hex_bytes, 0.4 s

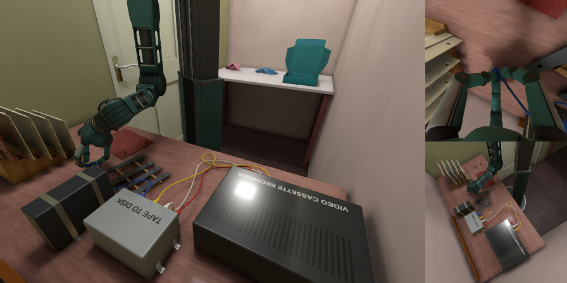R -420 398 516, -48 87 -14, 64 24 -73, 11, tips 0 -7 147, 15 9 151, -14 8 151. Base. Camera 438, 0 52 85, 100 -1 0

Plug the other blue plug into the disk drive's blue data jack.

7BA83A71A5846EDC93FFF800800800800800800800800800800800800
